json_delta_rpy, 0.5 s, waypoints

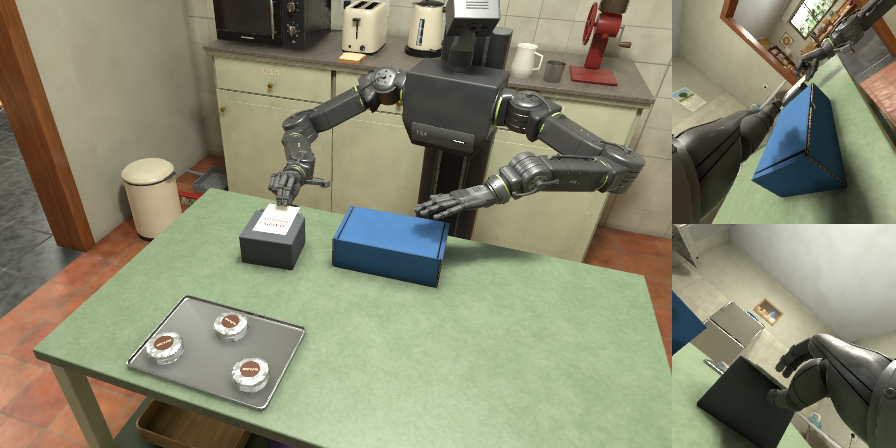R 676 -201 78, 85 25 -47, 45 13 88, 23, tips 12 21 105, 20 57 105, 5 57 105, -8 34 55, -18 33 50. L 573 164 87, 30 -27 -92, -52 76 -39, 23, tips 46 -87 62, 22 -118 85, 3 -129 86, -15 -122 82, -33 -102 74. Base. Camera 1469 363 697, -73 -39 -57, -48 88 2

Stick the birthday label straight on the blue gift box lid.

{"right": {"position": {"x": -0.1, "y": 0.0, "z": -0.1}, "grip": 0.04, "thumb": {"thumb_x": 0.8, "thumb_y": 11.3, "thumb_z": 0.0}, "index": {"index_x": 0.0, "index_y": -9.0, "index_z": 0.1}, "middle": {"middle_x": 0.0, "middle_y": -9.8, "middle_z": 0.1}, "ring": {"ring_x": 0.0, "ring_y": 0.0, "ring_z": 0.1}, "little": {"little_x": 0.3, "little_y": 0.0, "little_z": 0.1}}, "left": {"position": {"x": 0.0, "y": -0.2, "z": 0.0}, "thumb": {"thumb_x": 0.0, "thumb_y": 0.1, "thumb_z": 0.0}, "index": {"index_x": 1.0, "index_y": -2.1, "index_z": -3.1}, "middle": {"middle_x": 0.0, "middle_y": -0.2, "middle_z": -0.2}, "ring": {"ring_x": 0.1, "ring_y": 0.0, "ring_z": -0.1}, "little": {"little_x": -0.3, "little_y": -1.3, "little_z": -2.3}}, "base": {"forward": 0.0, "left": 0.2, "turn_left": 0.0}}
